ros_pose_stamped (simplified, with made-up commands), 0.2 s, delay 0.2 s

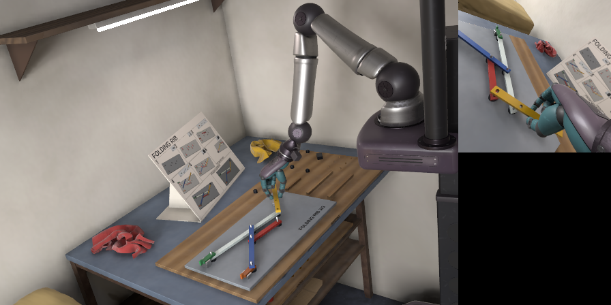R 476 36 843, 0 0 -100, 88 47 0, 6, tips 15 31 124, 16 59 125, 6 44 72, -10 40 64, -21 39 57. Base. Camera -252 1378 1661, 50 -77 -38, -86 -47 -18
pose: {position: {x: 0.4764, y: 0.0364, z: 0.8427}, orientation: {x: -0.515, y: -0.857, z: -0.001, w: 0.001}}
gripper: {position: 0.0059}
thumb: {thumb_x: 0.0150, thumb_y: 0.0308, thumb_z: 0.1240}
index: {index_x: 0.0157, index_y: 0.0595, index_z: 0.1251}
middle: {middle_x: 0.0062, middle_y: 0.0440, middle_z: 0.0717}
ring: {ring_x: -0.0097, ring_y: 0.0400, ring_z: 0.0639}
little: {little_x: -0.0213, little_y: 0.0393, little_z: 0.0573}
base: {forward: 0.0000, left: 0.0000, turn_left: 0.000}

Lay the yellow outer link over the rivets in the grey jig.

pose: {position: {x: 0.4777, y: 0.0408, z: 0.8382}, orientation: {x: -0.522, y: -0.853, z: 0.001, w: 0.001}}
gripper: {position: 0.0033}
thumb: {thumb_x: 0.0157, thumb_y: 0.0327, thumb_z: 0.1241}
index: {index_x: 0.0157, index_y: 0.0581, index_z: 0.1247}
middle: {middle_x: 0.0062, middle_y: 0.0439, middle_z: 0.0715}
ring: {ring_x: -0.0098, ring_y: 0.0401, ring_z: 0.0639}
little: {little_x: -0.0211, little_y: 0.0393, little_z: 0.0571}
base: {forward: -0.0001, left: 0.0001, turn_left: 0.000}
